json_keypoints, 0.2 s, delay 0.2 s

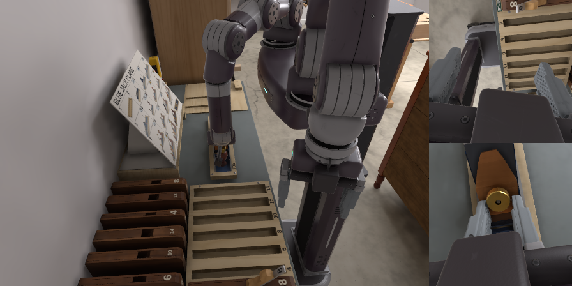R 276 -85 60, -1 -71 -70, -100 0 1, 29. L 131 446 322, 0 -1 -100, 96 -28 1, 94. Base. Camera 296 759 716, 1 -79 -62, -100 3 -5
{"right": {"points": [276.6, 0.6, 143.8, 300.5, -85.0, 59.5, 251.3, -85.0, 59.9]}, "left": {"points": [130.6, 447.1, 441.8, 185.6, 429.8, 322.1, 76.1, 461.3, 321.5]}, "base": [0.0, 0.0, 0.000]}

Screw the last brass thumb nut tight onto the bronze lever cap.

{"right": {"points": [276.3, -14.1, 155.1, 300.3, -99.6, 70.7, 251.1, -99.6, 71.1]}, "left": {"points": [131.2, 445.0, 442.5, 186.2, 428.0, 322.8, 76.7, 459.6, 322.2]}, "base": [0.0, -0.1, 0.000]}
